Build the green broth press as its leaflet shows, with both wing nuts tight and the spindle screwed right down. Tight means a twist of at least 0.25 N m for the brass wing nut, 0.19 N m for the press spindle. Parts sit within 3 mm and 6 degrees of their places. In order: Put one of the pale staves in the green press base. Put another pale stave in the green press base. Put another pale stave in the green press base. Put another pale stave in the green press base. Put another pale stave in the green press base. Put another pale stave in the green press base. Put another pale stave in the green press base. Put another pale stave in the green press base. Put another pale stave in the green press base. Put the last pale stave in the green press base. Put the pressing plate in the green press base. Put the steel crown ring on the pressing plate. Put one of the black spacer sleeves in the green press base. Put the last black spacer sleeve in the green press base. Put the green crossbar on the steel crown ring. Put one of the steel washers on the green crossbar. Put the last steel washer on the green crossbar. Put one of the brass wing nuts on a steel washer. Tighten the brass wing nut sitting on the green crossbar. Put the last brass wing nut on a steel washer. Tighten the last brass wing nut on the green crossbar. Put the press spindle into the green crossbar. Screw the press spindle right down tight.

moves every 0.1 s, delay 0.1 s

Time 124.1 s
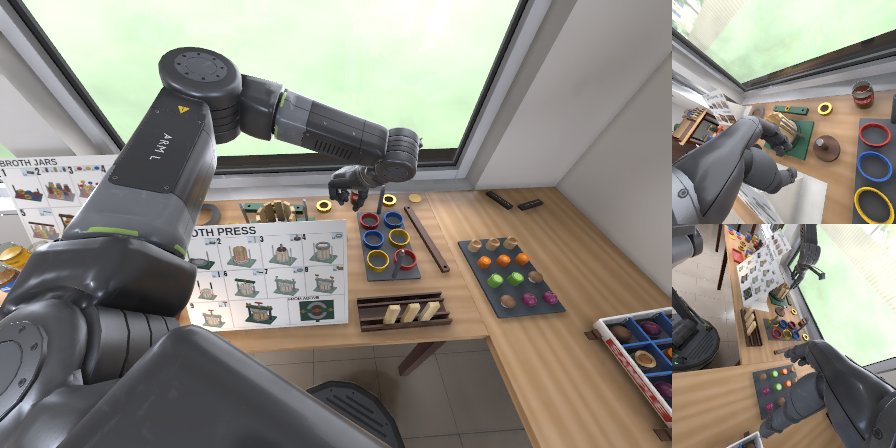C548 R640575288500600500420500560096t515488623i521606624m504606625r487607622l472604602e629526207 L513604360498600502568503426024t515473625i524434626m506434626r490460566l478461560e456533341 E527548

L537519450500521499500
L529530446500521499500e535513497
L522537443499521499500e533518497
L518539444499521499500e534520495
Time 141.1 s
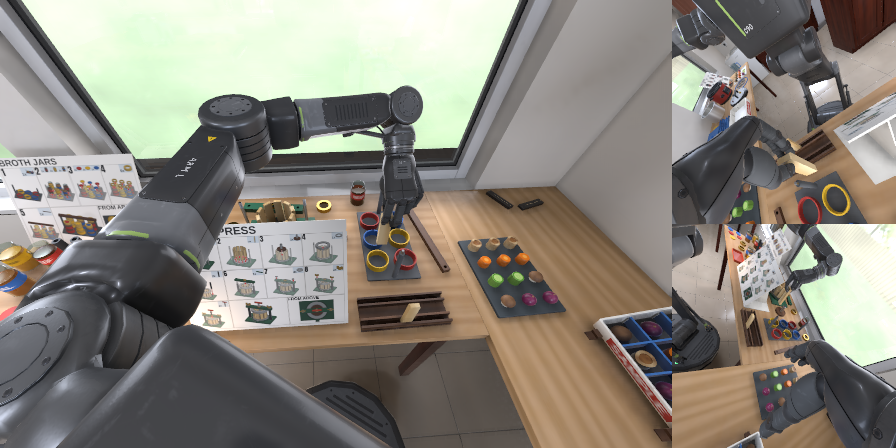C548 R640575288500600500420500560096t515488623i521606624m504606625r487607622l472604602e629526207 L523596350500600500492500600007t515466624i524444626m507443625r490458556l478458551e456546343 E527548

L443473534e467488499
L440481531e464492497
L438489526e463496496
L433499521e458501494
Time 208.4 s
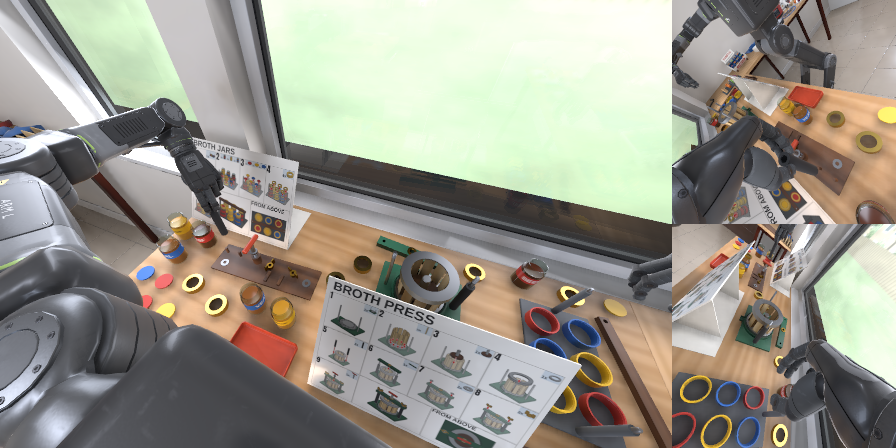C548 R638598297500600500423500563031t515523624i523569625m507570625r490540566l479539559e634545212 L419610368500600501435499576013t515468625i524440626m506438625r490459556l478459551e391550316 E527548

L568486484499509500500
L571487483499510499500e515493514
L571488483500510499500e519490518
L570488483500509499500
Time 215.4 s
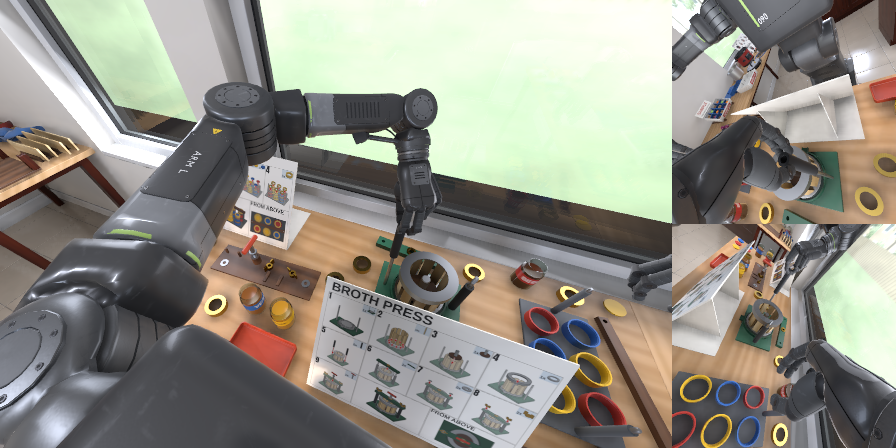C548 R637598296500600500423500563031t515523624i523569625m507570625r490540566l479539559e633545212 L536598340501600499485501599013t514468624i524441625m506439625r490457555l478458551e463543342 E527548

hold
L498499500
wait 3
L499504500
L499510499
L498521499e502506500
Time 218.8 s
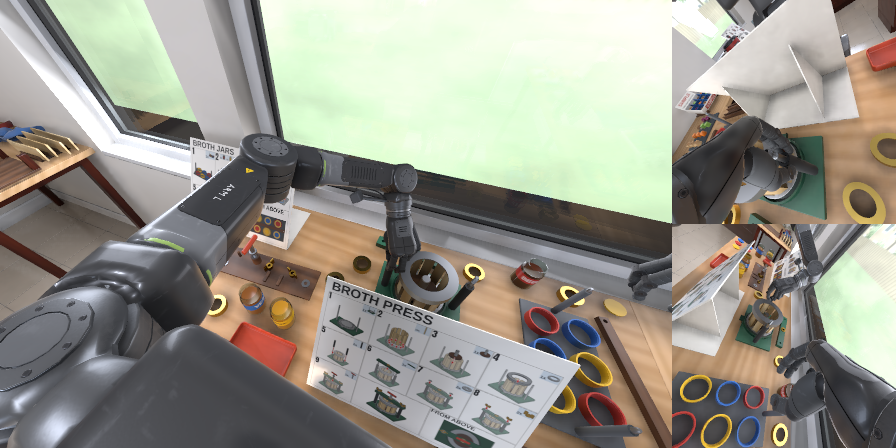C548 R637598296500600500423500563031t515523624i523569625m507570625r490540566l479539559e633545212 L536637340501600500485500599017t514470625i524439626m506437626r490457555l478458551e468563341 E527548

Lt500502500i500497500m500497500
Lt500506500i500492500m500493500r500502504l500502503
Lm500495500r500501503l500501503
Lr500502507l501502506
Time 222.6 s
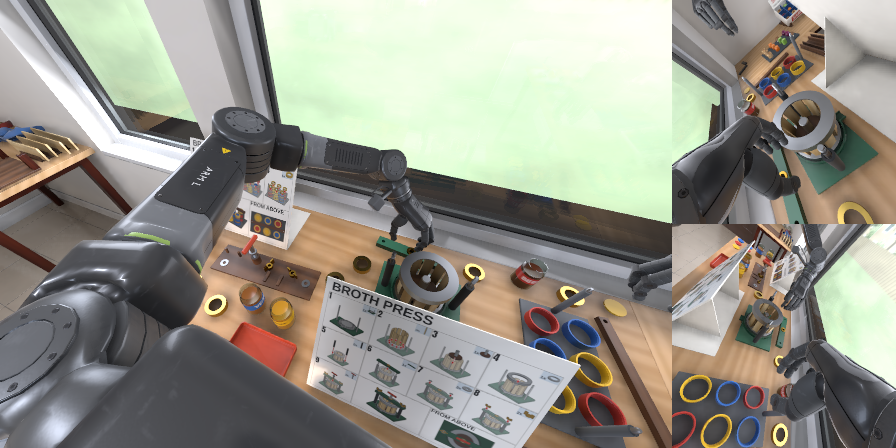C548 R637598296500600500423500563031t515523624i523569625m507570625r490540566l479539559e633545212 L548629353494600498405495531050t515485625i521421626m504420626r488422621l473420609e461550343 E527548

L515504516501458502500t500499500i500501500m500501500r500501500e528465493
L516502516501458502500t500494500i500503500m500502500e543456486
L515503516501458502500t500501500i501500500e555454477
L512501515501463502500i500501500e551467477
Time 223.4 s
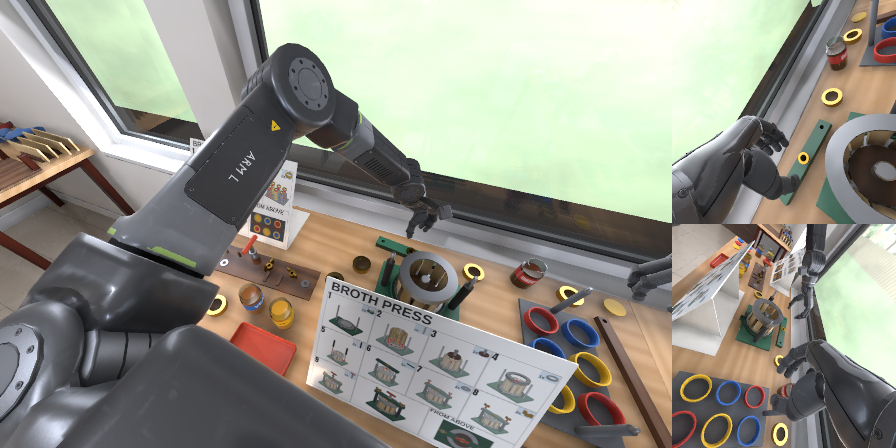C548 R637598296500600500423500563031t515523624i523569625m507570625r490540566l479539559e632545212 L558632364493599491422489438045t515483624i521424625m504423625r488423621l473421609e486532333 E527548

L511516511501471501500e521525495
L508524508501477501500e518532497
L504532505501485501500e511539500
L502538502501492501500e506545501
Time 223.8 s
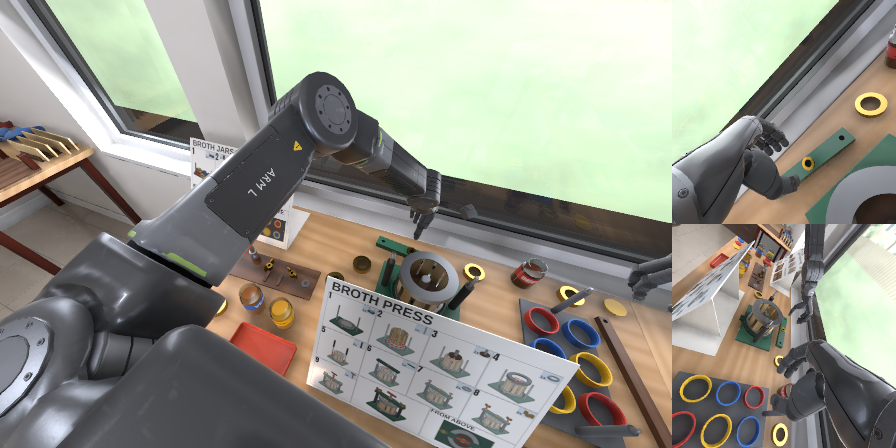C548 R637598296500600500423500563031t515523624i523569625m507570625r490540566l479539559e632545212 L563639368494599490449488415045t515483625i521424625m504423625r488423621l473421609e492543332 E527548

L499539501500497500500e498545502
L498536501e498544501
L497528500e496534500
L498518499501500500500e498522498
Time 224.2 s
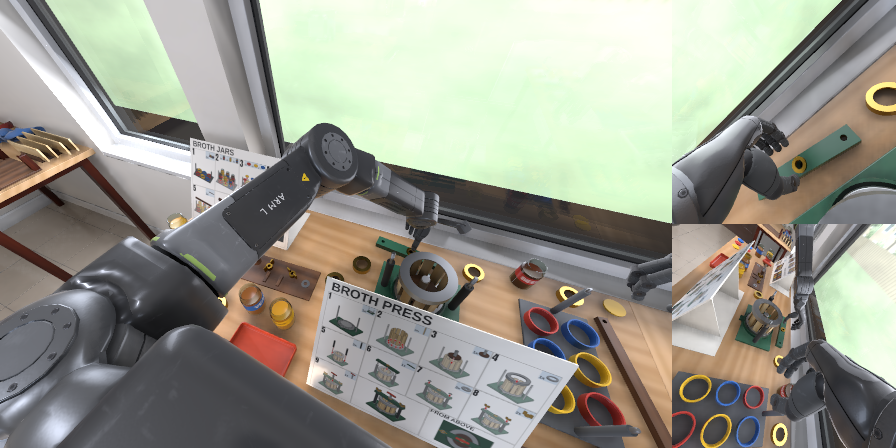C548 R637598296500600500423500563031t515523624i523569625m507570625r490540566l479539559e632545211 L563654369494599489454488412045t515483625i521424625m504423625r488423621l473421609e491560333 E527548

L499507499e500513499
Le500506499
hold
hold
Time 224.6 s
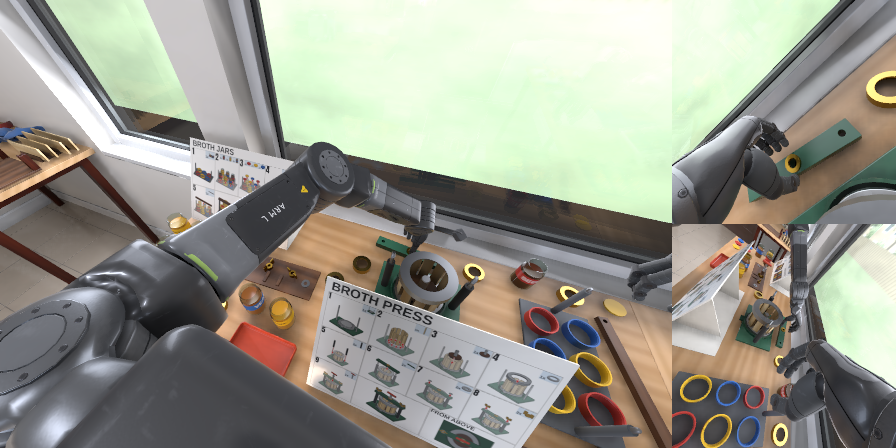C548 R637598296500600500423500563031t515523624i523569625m507570625r490540566l479539559e632545212 L563658369494599490454488412045t515483625i521424625m504423625r488423621l473421609e491562333 E527548

L499504500
L499509499
L499515498e499520496
L499517499500499499500e498525496
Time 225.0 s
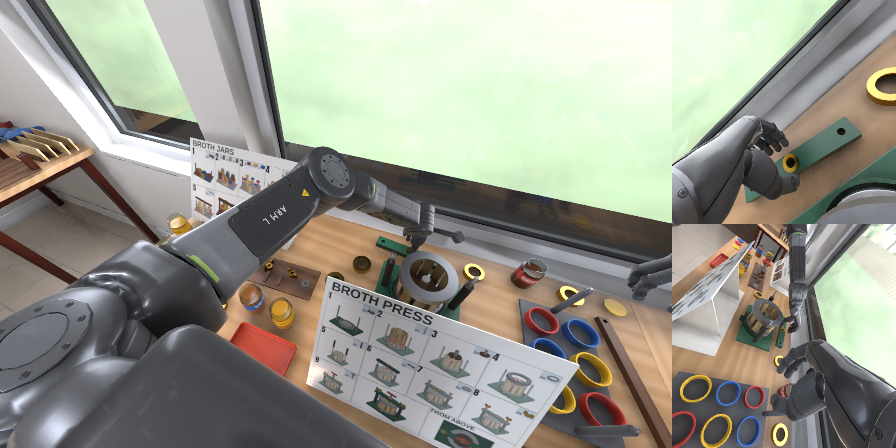C548 R637598296500600500423500563031t515523624i523569625m507570625r490540566l479539559e632545212 L563661369494599490454489412045t515483625i521423625m504423625r488423621l473421609e491566332 E527548

L498516499e498523496
L498511500t500497500i500503500m500503500r500503500l500503500e500515496
Lt500495500i500505500m500505500r500505500l500505500e500508497
Lt500495500i500505500m500505500r500505500l500505500
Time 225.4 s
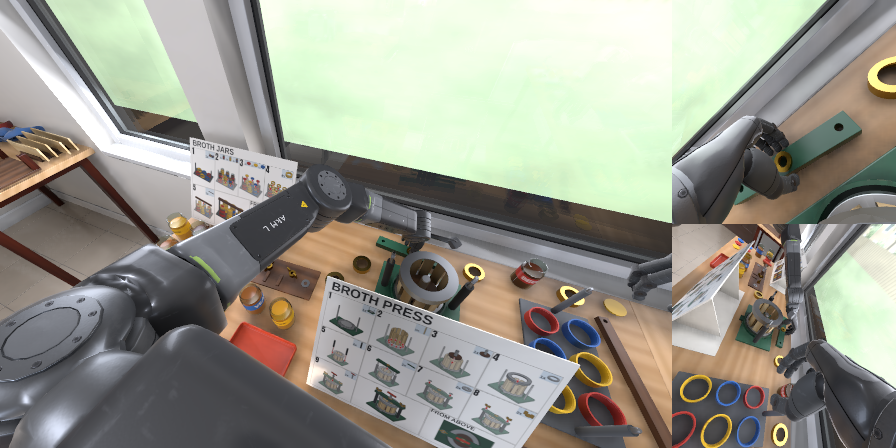C548 R637598296500600500423500563031t515523624i523569625m507570625r490540566l479539559e632545212 L563666369495599490454489412040t515481625i521426625m504426625r488426621l473424609e490573331 E527548

Lt500495500i500505500m500505500r500505500l500505500
Lt500499500i500505500m500505500r500505500l500505500
Li500501500m500501500r500505500l500505500
Lt501486497i500506499m500503499r500501500
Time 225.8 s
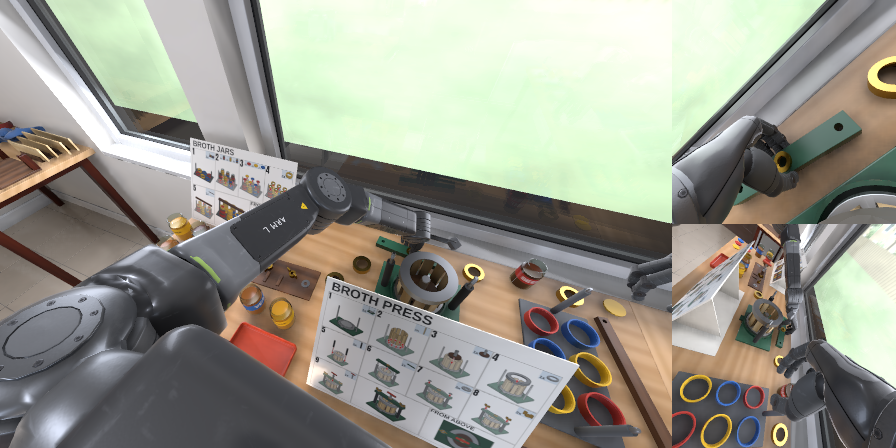C548 R637598296500600500423500563031t515523624i523569625m507570625r490540566l479539559e632545212 L563666369495599490454489412035t515479625i521430626m504430626r488431622l472431609e490573331 E527548

Lt502472492i499512497m500506498r500503499
L498498499t504463487i499517495m500509497r500505499
L498492500t503465487e497500503
L499482500t504465487i500520494m500511496l500502500e491496506
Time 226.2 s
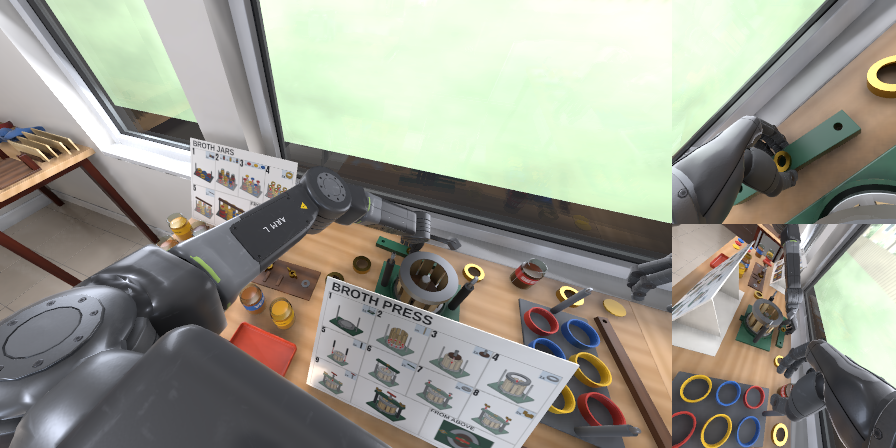C548 R637598296500600500423500563031t515523624i523569625m507570625r490540566l479539559e632545212 L563666369495599490454489412031t516475624i520430626m504430626r487430622l472432609e489573331 E527548

L499464500500500500500t503466487m501512496r501506498e485488511
L500448500l500502500
L499437500t501466487
L499435499
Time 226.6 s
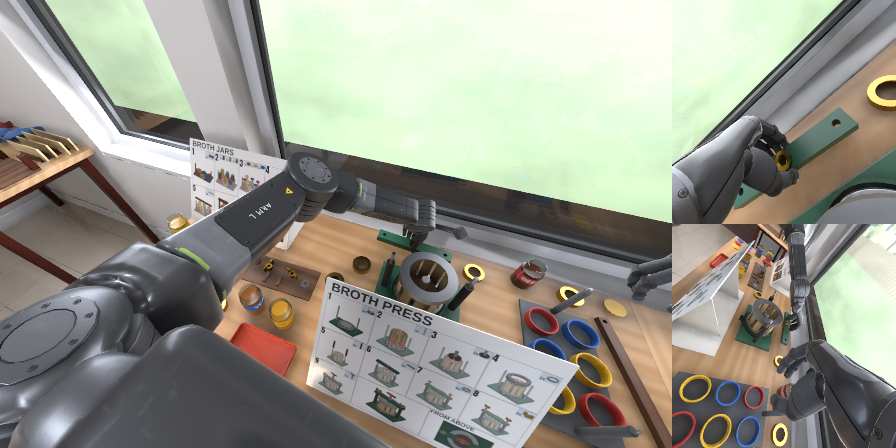C548 R637598296500600500423500563031t515523624i523569625m507570625r490540566l479539559e632545211 L563650369495599490454489412030t517475624i521430626m504430626r488431622l472434609e483565336 E527548

L499435497e489463509
L499439494e491464506
Re500502502 L498447483500499500500e493466503
L496456471500497500500e493471502
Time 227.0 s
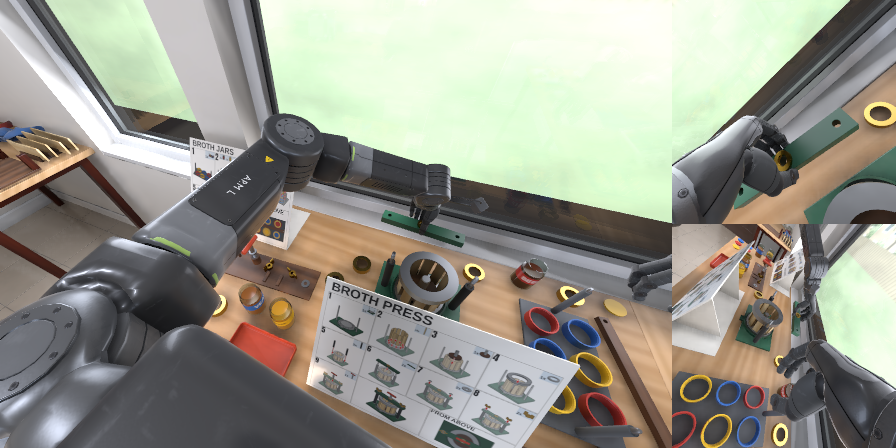C548 R637598296500600500423500563031t515523624i523569625m507570625r490540566l479539559e632545211 L563627366495599490455489411030t517475624i521430626m504430626r488431622l472434609e478550339 E527548

L495468453499496500500e497476500
L494477442499495500500e501480498
L494484433499495500500t500466487r500505499e509482495
L494487433500495500500e514485493
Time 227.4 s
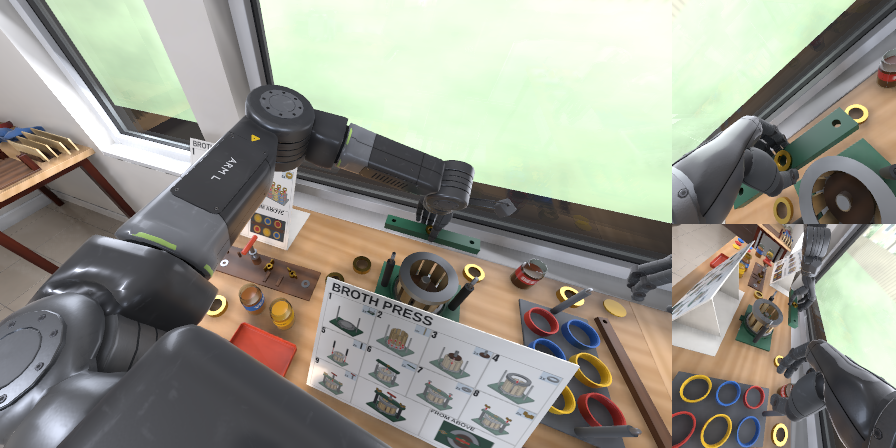C548 R637598296500600500423500563031t515523624i523569625m507570625r490540566l479539559e633545211 L561617345496599490460489409030t517475624i521430626m504430626r488431622l472434609e477542338 E527548

L495495449500496501500e514493494
L496504471e511501496
L497506489
L498503496499500500500
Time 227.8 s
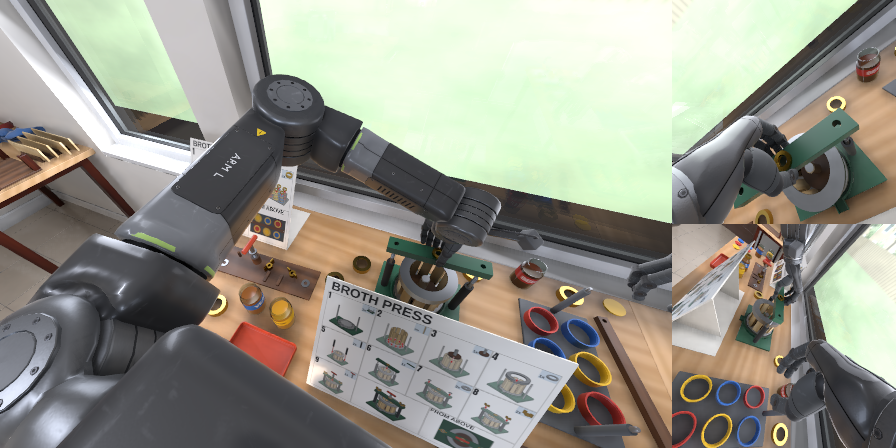C548 R637598297500600500423500563031t515523624i523569625m507570625r490540566l479539559e632545212 L560618332496599490464489407030t517475624i521430626m504430626r488431622l472434609e481541337 E527548

hold
hold
Lt499466487
hold
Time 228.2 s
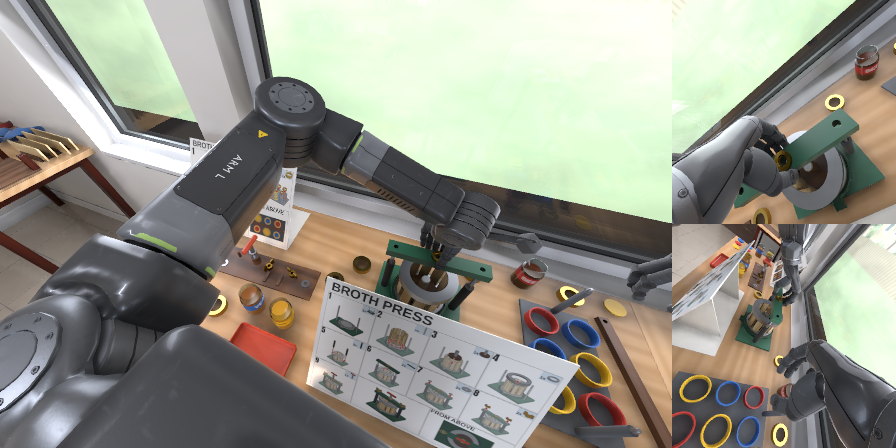C548 R637598296500600500423500563031t515523624i523569625m507570625r490540566l479539559e632545211 L560619331496599489464488408030t516475624i521430626m504430626r488431622l472434609e481541337 E527548

hold
hold
L498499500501501500500
L498500499502502499500
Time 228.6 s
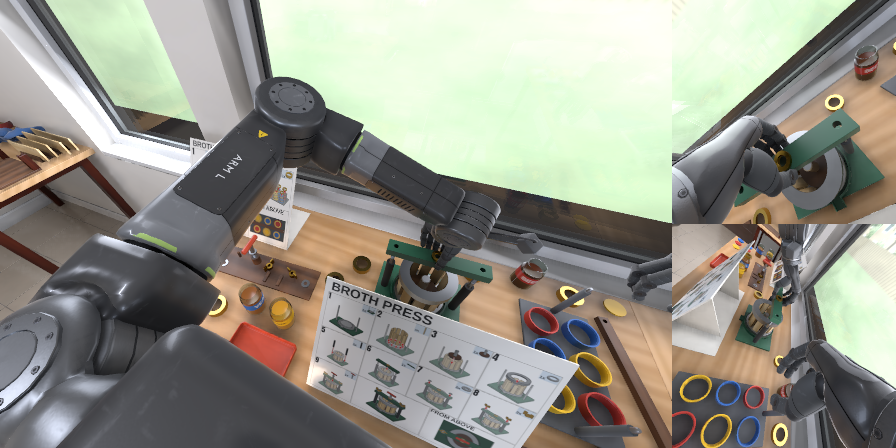C548 R637598296500600500423500563031t515523624i523569625m507570625r490540566l479539559e632545212 L560619331496599489463489408030t516475624i521430626m504430626r488431622l472434609e481541337 E527548

L497502498502503499500
L498503498
L498503499
L499503499
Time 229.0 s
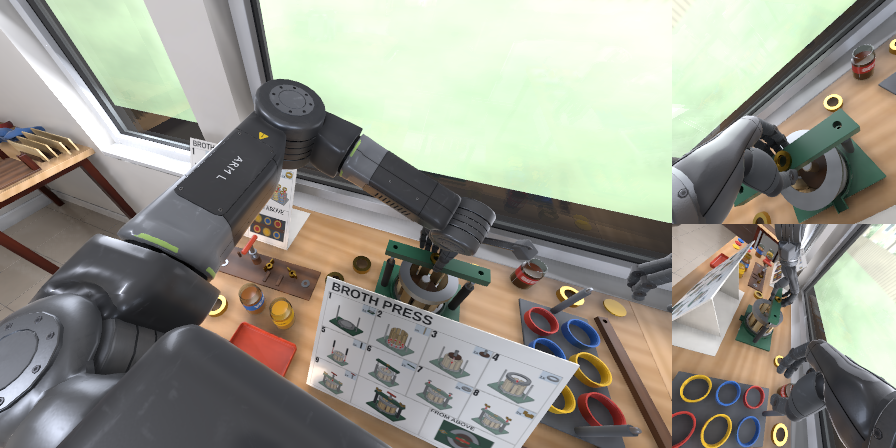C548 R637598296500600500423500563031t515523624i523569625m507570625r490540566l479539559e632545212 L560621331496600491461490408030t515475624i521430626m504430626r488431622l472434609e481542337 E527548

L498503499
L498504499
L498503499
L499503500r501507498
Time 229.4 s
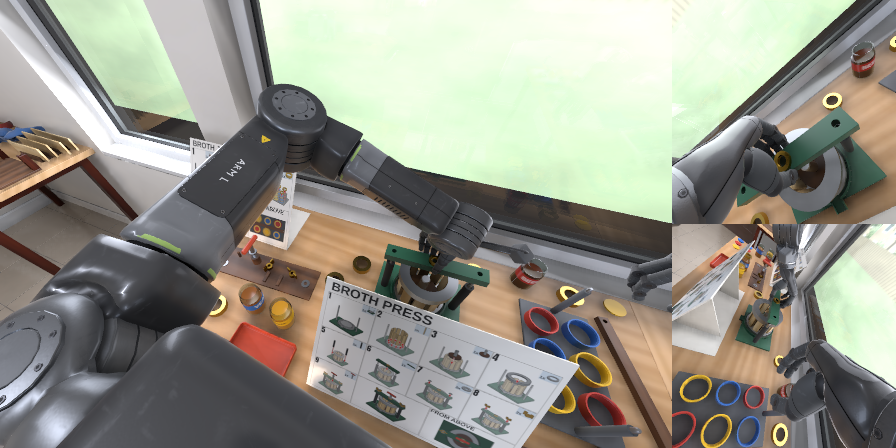C548 R637598296500600500423500563031t515523624i523569625m507570625r490540566l479539559e632545212 L559623331496600491461490408030t516475624i521430626m504430626r487431622l472434609e481544337 E527548

L499503499
L499503499
L499503499
L499503500500501500500
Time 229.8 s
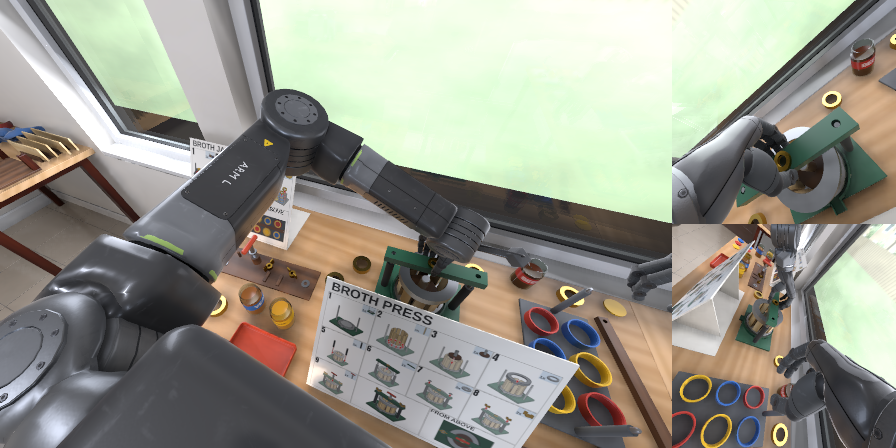C548 R637598296500600500423500563031t515523624i523569625m507570625r490540566l479539559e632545212 L560625331496600491461491408030t516475624i521430626m504430626r488431622l472434609e482545337 E527548

L498504500
L498504500
L498504499
L498503499
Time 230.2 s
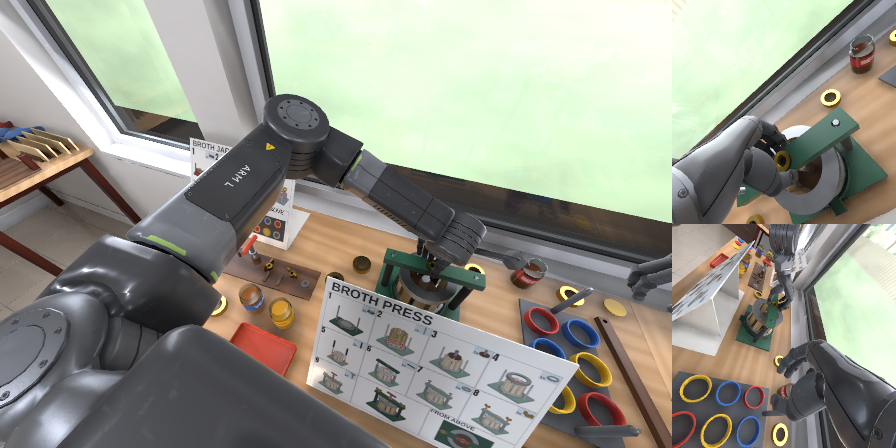C548 R637598296500600500423500563031t515523624i523569625m507570625r490540566l479539559e632545212 L560628331496600491460490409030t516475624i521430626m504430626r488431622l472434609e482547337 E527548

L498503499
L499497499
hold
hold
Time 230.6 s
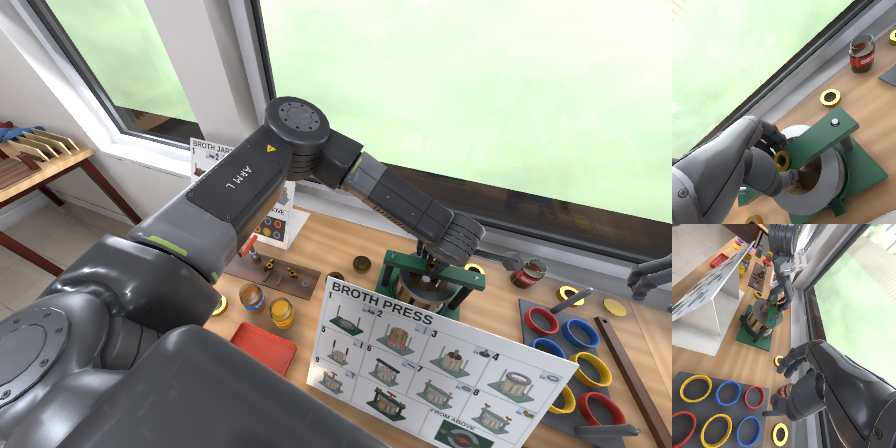C548 R637598296500600500423500563031t515523624i523569625m507570625r490540566l479539559e632545212 L560628331496600491460490409030t515476624i521430626m504430626r488431622l472434609e482547338 E527548

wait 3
L498497499
L498496499501500501500
L499495499502500502500
L499494499502500504500
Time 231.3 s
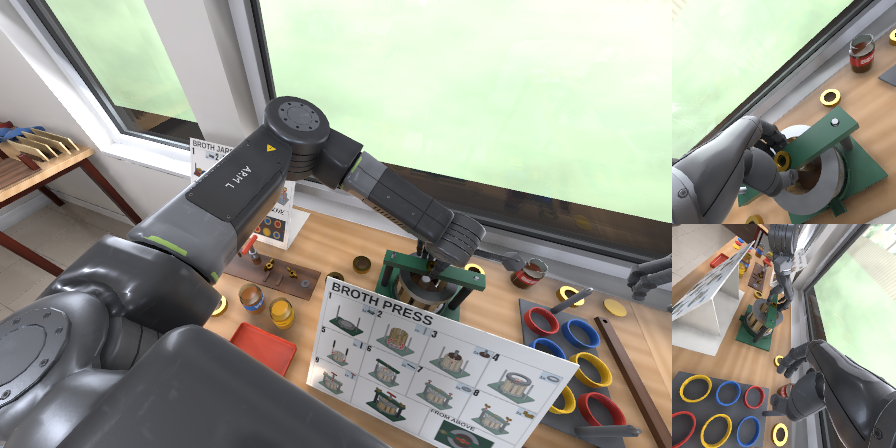C548 R637598296500600500423500563031t515523624i523569625m507570625r490540566l479539559e632545211 L560628331496600492460491409030t516475624i521430626m504430626r488431622l472434609e483547337 E527548

L500492499502500504500
L500492499502500504500
L499494499502500503500
L499497500
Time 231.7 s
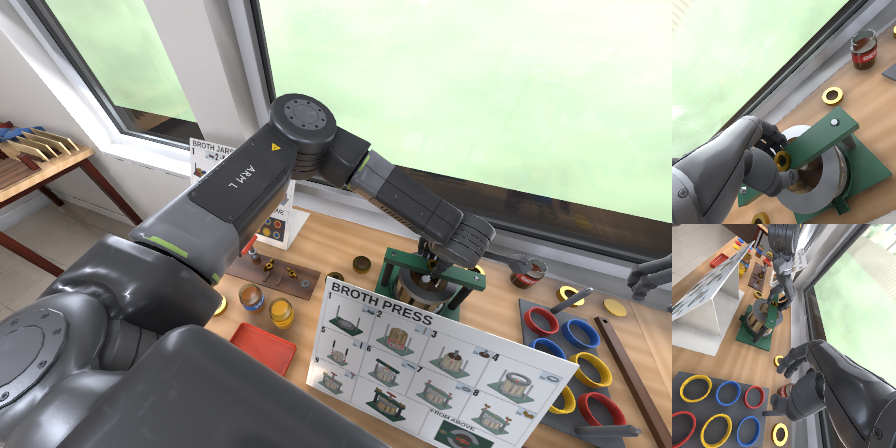C548 R637598296500600500423500563031t515523624i523569625m507570625r490540566l479539559e632545211 L560627331490599494461491408030t516475624i521430626m504430626r488431622l472434609e485546336 E527548

L499499500
L498501500
L498503499
L498503499
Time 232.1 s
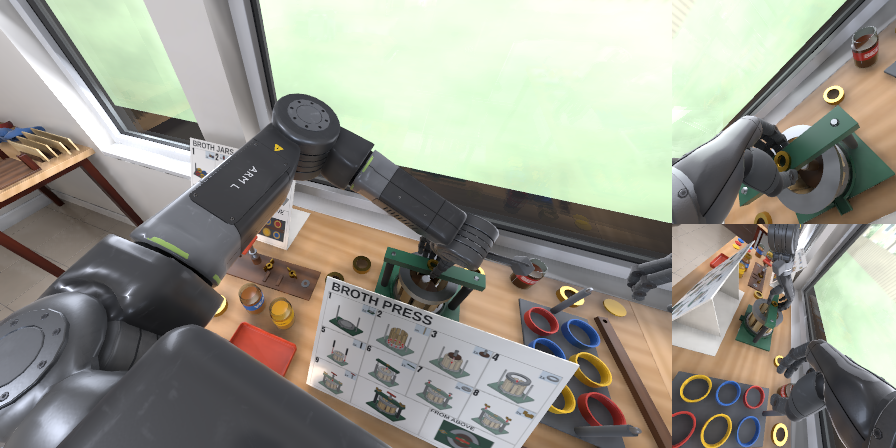C548 R637598296500600500423500563031t515523624i523569625m507570625r490540566l479539559e632545212 L560627331490599495461491408030t515476624i521430626m505430626r488431622l472434609e486546336 E527548

L499504499
L499504500
L499497500
hold
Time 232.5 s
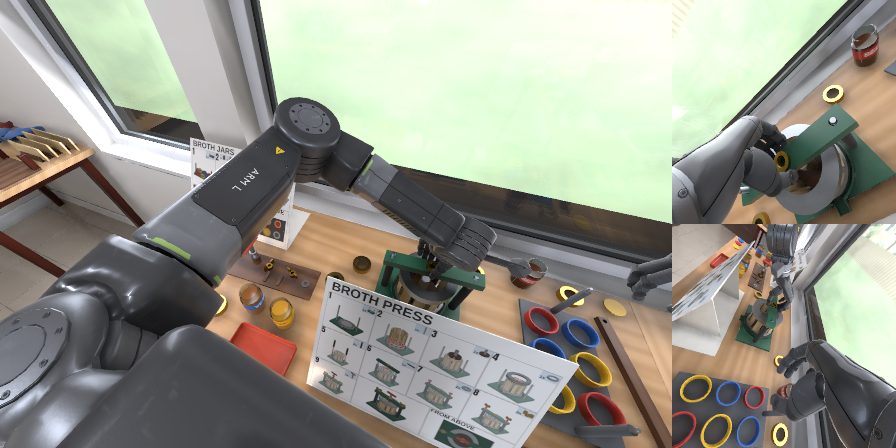C548 R637598297500600500423500563031t515523624i523569625m507570625r490540566l479539559e633545212 L560629331490599495461492408030t515476624i521431625m504431626r488431622l472434609e486547336 E527548

hold
hold
hold
hold
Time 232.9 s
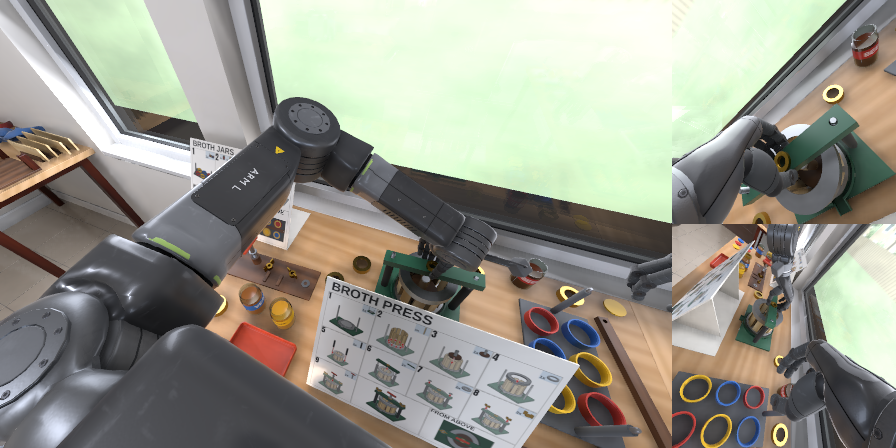C548 R637598296500600500423500563031t515523624i523569625m507570625r490540566l479539559e632545212 L560628331490599495461491408030t515476624i521431626m505430626r488431622l472434609e486547336 E527548

hold
L499497499501500501500
L499496499501500502500
L499494499502500503500
L500493499503500504500
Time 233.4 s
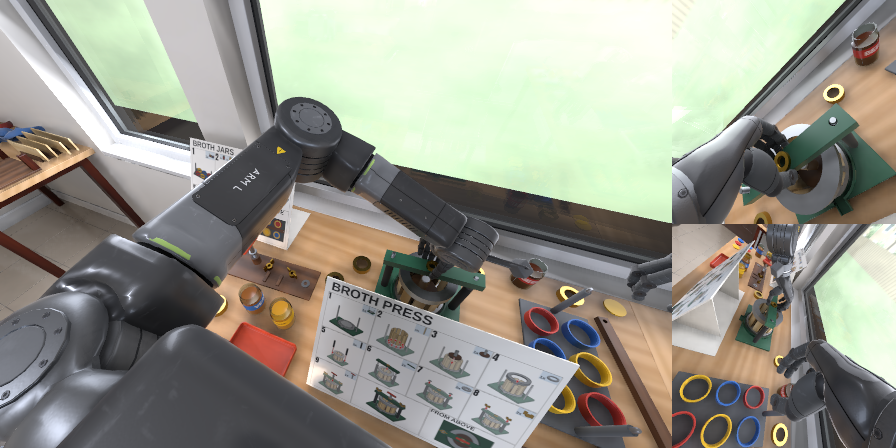C548 R637598296500600500423500563031t515523624i523569625m507570625r490540566l479539559e632545211 L560628331488599496461491408030t515476624i521431626m505430626r488431622l472434609e487547335 E527548

L500493499503500504500
L499495499502500504500
L499496500
L499497501
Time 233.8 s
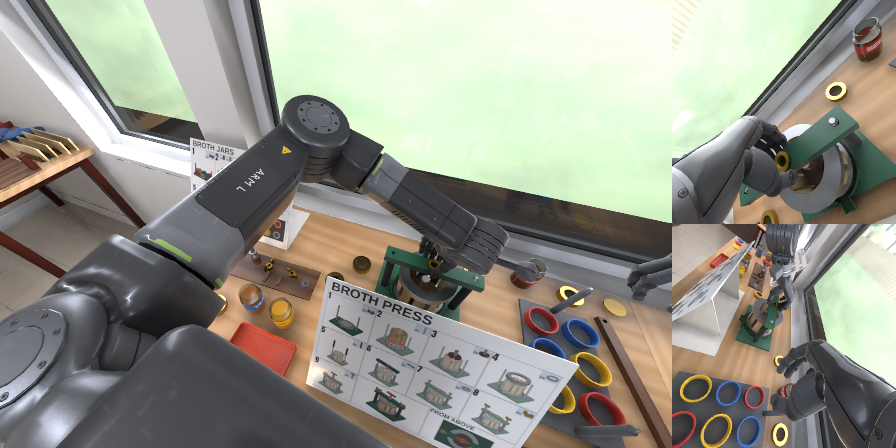C548 R637598296500600500423500563031t515523624i523569625m507570625r490540566l479539559e632545212 L560627331483599499462492408030t515476624i521431626m505430626r488431622l472434609e489546334 E527548

hold
L498498499
hold
hold
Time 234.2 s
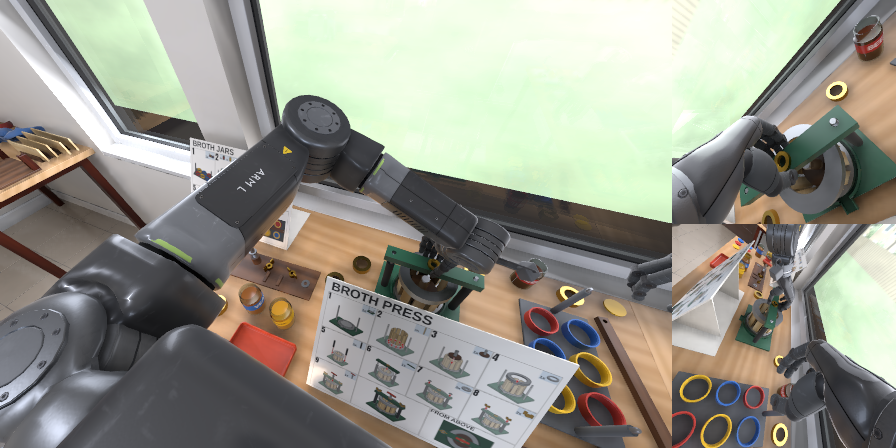C548 R637598296500600500423500563031t515523624i523569625m507570625r490540566l479539559e632545212 L560627331483599499462492408030t515476624i521431626m505430626r488431622l472434609e489546334 E527548

L499497499
hold
L500498499
L500498500
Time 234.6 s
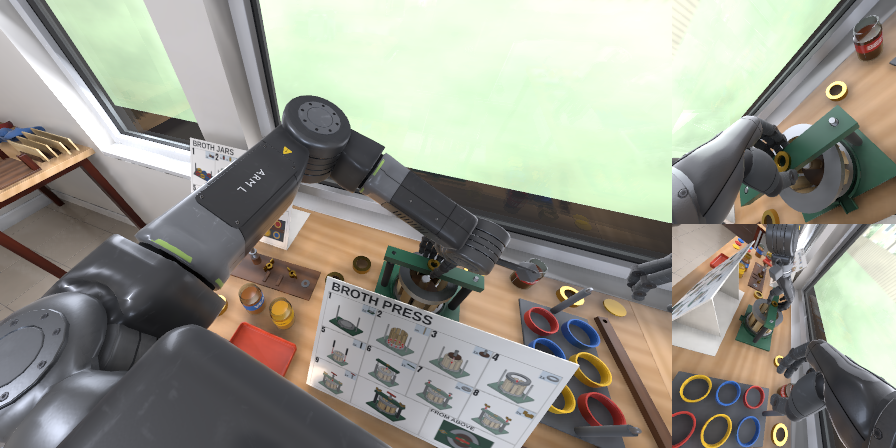C548 R637598296500600500423500563031t515523624i523569625m507570625r490540566l479539559e632545212 L560627331483599499462492408030t515476624i521431626m505430626r488431622l472434609e489546334 E527548

L499498500
L499498500
L498500500
L498502500
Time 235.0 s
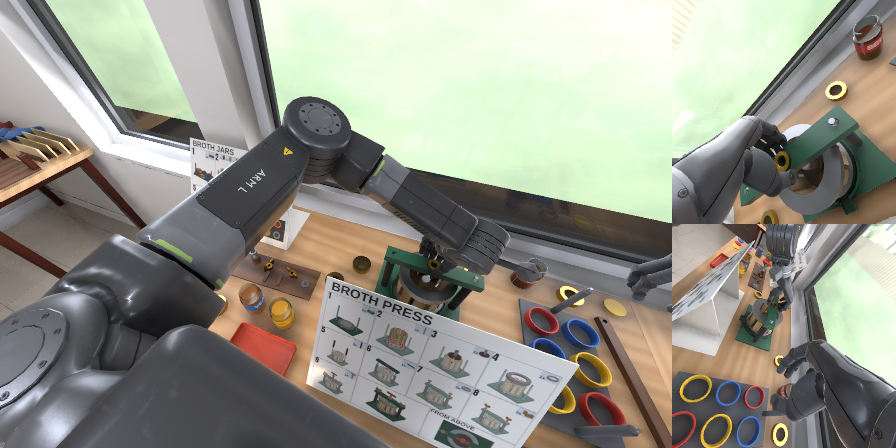C548 R637598296500600500423500563031t515523624i523569625m507570625r490540566l479539559e632545212 L560628331483599499462492408030t515476624i521431626m505430626r488431622l472434609e490546334 E527548

L498503499
L499502499
L499502499
L499502500
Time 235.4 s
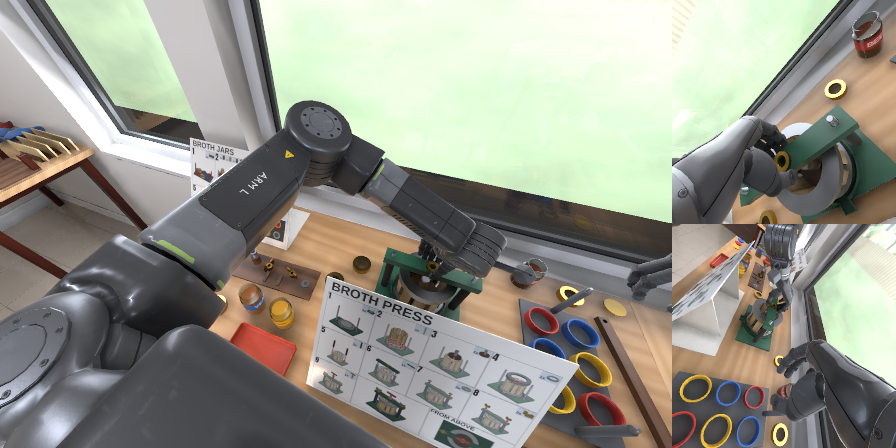C548 R637598296500600500423500563031t515523624i523569625m507570625r490540566l479539559e632545212 L560630331483599499462492408030t515476624i521431626m505430626r488431622l472434609e490548334 E527548

L499503499
L499502499
L498501499
hold
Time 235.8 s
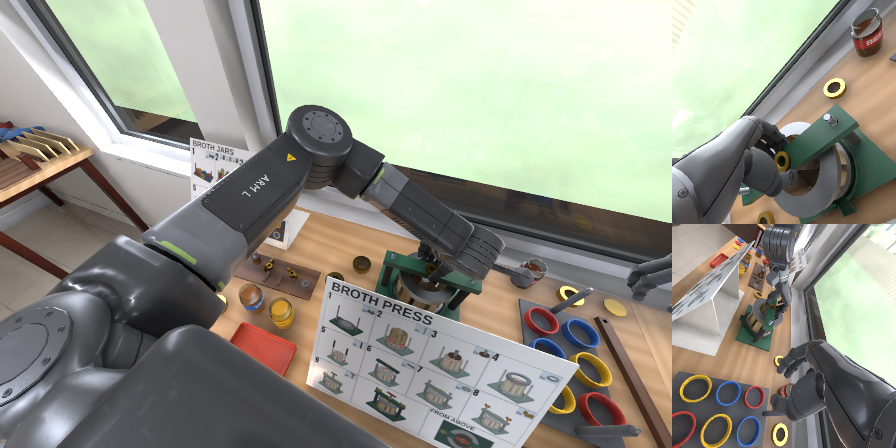C548 R637598296500600500423500563031t515523624i523569625m507570625r490540566l479539559e632545212 L560631331483599499462492408030t515476624i521431626m505430626r488431622l472434609e490549334 E527548

hold
L498500499t500481495i499511497m500507498r500503499
Lt500498500i500501500m500501500r500501500
Lt500501500i500499500m500499500r500499500l500499500
Lt500501500i500498500m500498500r500498500l500498500
Lt500501500i500498500m500498500r500498500l500497500
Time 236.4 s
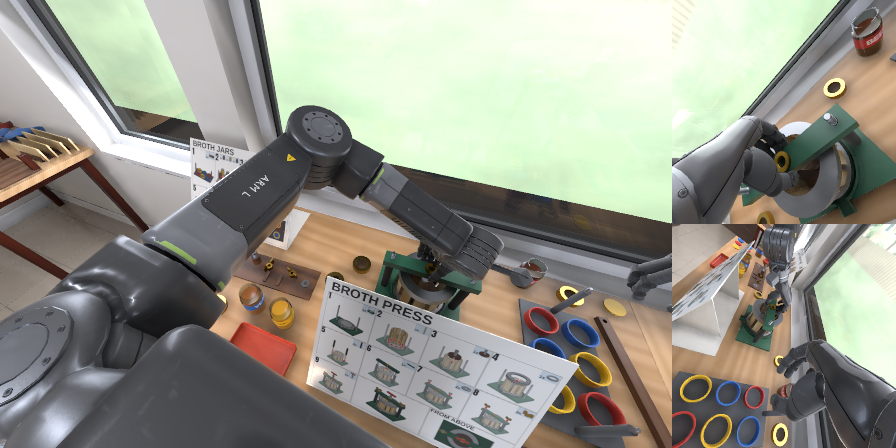C548 R637598297500600500423500563031t515523624i523569625m507570625r490540566l479539559e632545212 L560632331483599499462492408036t515478625i521428626m504428626r488429622l472433609e490549334 E527548

Lt500502500i500498500m500498500r500497500l500497500
Lt500506500i500494500m500495500r500494500l500490500
Lt500504500i500496500r500496500l500490500
L499499500i500499500m500498500
Lm500501500
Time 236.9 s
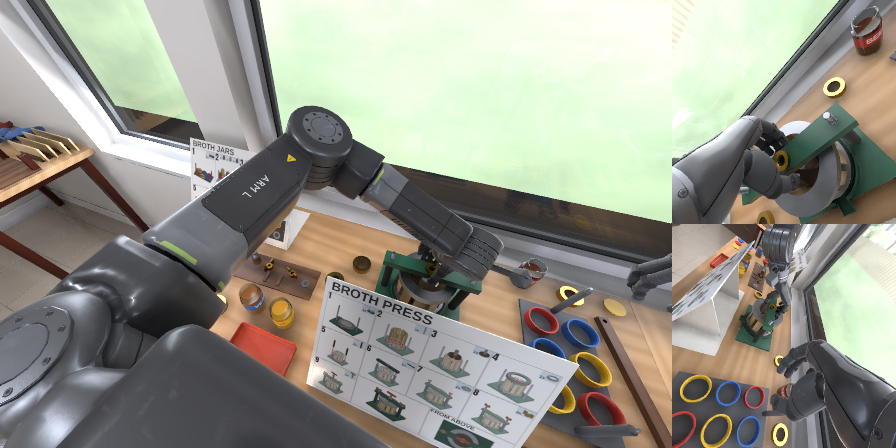C548 R637598297500600500423500563031t515523624i523569625m507570625r490540566l479539559e632545212 L560632331483599499462492408044t515482625i521423626m504423626r488424622l472422609e490549334 E527548

L499495500m500501499
L499488499t500499500
L499484500e499490500
Le501493499
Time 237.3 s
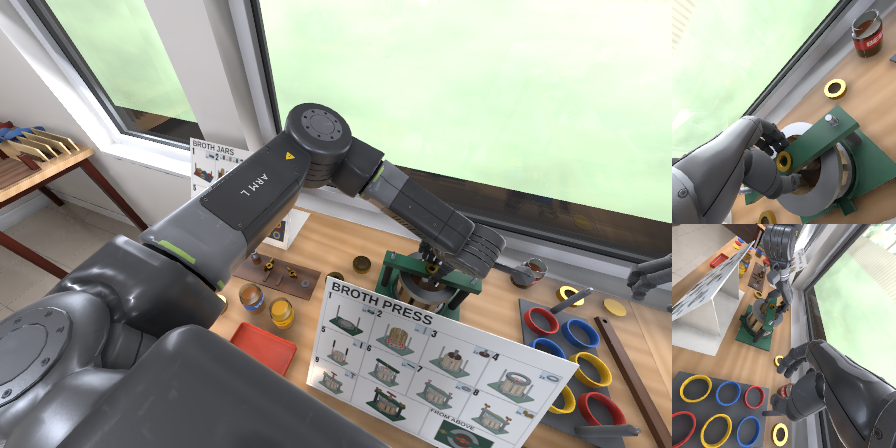C548 R637598297500600500423500563031t515523624i523569625m507570625r490540566l479539559e632545212 L560629331483599499462492408043t515482625i521424626m504425625r488424622l472422609e490547334 E527548

L498495500
hold
hold
hold
